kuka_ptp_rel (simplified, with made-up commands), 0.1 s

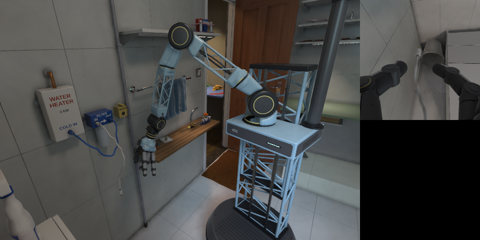R joints 48 46 3 119 127 16 95, 570 -430 844, 46 -13 -88, -1 99 -14, 44, tips 0 -35 176, 30 123 159, 0 32 178, -30 122 159. Torso joints 567. Base. Camera 914 478 1467, -55 -75 -36, -80 60 -4

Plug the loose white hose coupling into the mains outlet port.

PTP_REL {A1 2.13, A2 2.07, A3 1.37, A4 -1.00, A5 -2.00, A6 1.74, A7 2.99}
